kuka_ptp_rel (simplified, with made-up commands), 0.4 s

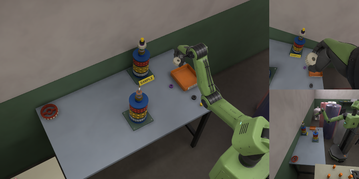R joints 61 15 91 -113 22, 650 -287 405, 11 9 -99, 86 -51 5, 48, tips 15 14 124, 24 77 125, 6 77 126, -10 43 56. Torso joints 663. Base. Camera 41 610 1590, 43 -40 -81, -66 -75 2

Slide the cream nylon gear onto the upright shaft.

PTP_REL {A1 1.75, A2 -9.18, A3 -4.60, A4 2.54, A5 -10.71}
GRIP(33.1)
SET_thumb({thumb_x 1.0, thumb_y 0.1, thumb_z -0.1})
